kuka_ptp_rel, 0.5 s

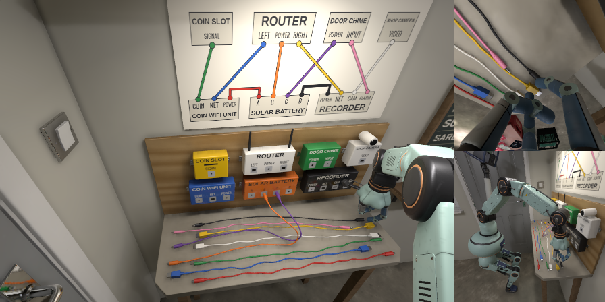R joints 35 42 71 4 55 41, 490 -365 808, 2 -7 -100, 22 -97 7, 29, tips 0 29 102, 17 10 146, -16 9 146. Torso joints 159. Base. Head -8 34. Camera 69 198 1428, 82 -11 -56, -13 -99 0

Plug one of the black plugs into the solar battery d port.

PTP_REL {A1 -1.45, A2 3.32, A3 -1.17, A4 0.65, A5 -1.58, A6 0.02}
GRIP(28.5)
